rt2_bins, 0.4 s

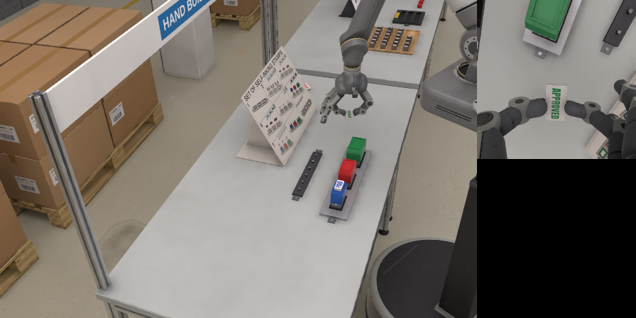R 441 132 974, 0 0 -100, 71 71 0, 23, tips 0 -25 159, 30 95 176, 0 21 160, -30 95 176. Base. Camera -582 1437 2028, 64 -48 -60, -64 -76 -7

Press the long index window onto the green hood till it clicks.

0 65 181 128 128 129 79 241 128 128 128 128 128 128 128 128 128 128 128 128 128 128 128
